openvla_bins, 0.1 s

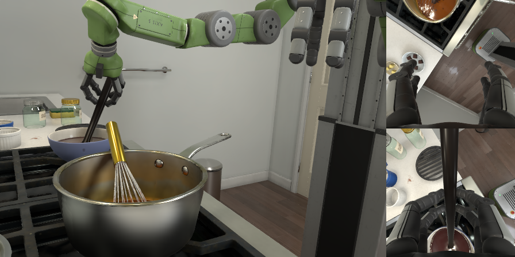R -248 -87 887, -20 69 69, 98 17 11, 17, tips 19 -17 146, 18 16 146, -18 16 146, -18 -18 146. L 159 -90 397, -9 97 21, 43 -16 89, 126, tips 18 74 147, 18 -74 147, -18 -74 147, -18 74 147. Camera 278, 5 -97 -23

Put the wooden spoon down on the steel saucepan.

128 131 129 120 129 125 4 128 128 128 128 128 128 128 128 128 128 128 128 128 128 128 128 128 128 255 128 128 128 128 128 128 128 128 128 128 128 128
